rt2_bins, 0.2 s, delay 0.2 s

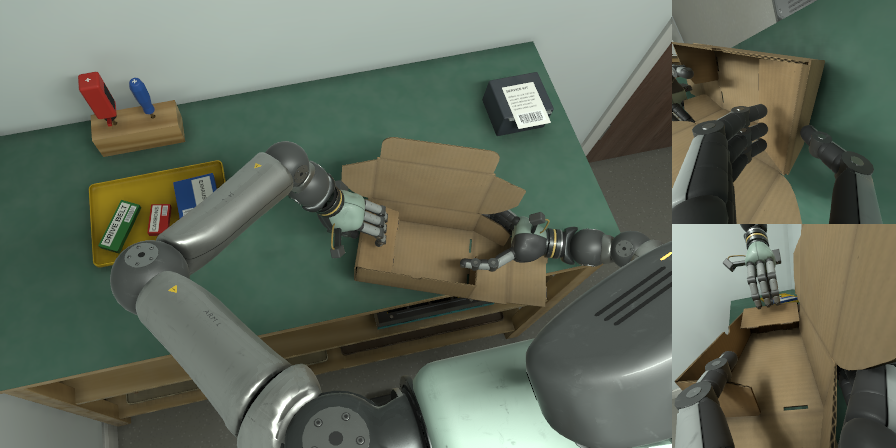R 452 -129 894, 37 92 -10, 92 -38 -5, 110, tips 0 -65 145, 23 64 147, 0 63 147, -23 63 147. L 499 82 910, -10 -46 -88, 30 83 -47, 37, tips 0 29 145, 23 -28 147, 0 -26 146, -23 -27 146. Base. Camera 48 245 2004, 40 -9 -91, -22 -98 0

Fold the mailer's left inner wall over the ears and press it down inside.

0 128 128 128 128 128 128 35 128 128 128 128 128 128 128 128 128 128 128 128 130 131 129 114 132 128 201 128 128 128 128 134 128 128 133 128 128 134 128 128 128 128
